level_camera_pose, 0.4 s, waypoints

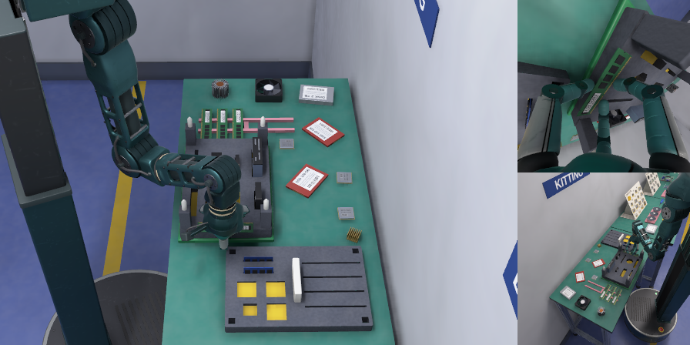R -65 1297 1108, 0 85 53, 0 -53 85, 34, tips 0 -25 152, 22 13 152, -22 13 152. Base. Camera 1351, 1 71 70, 100 -1 0
R484824527500585553500447585034t500500500i500500500m500500500 B500500500

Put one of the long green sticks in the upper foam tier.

R484821531500600507500493600035
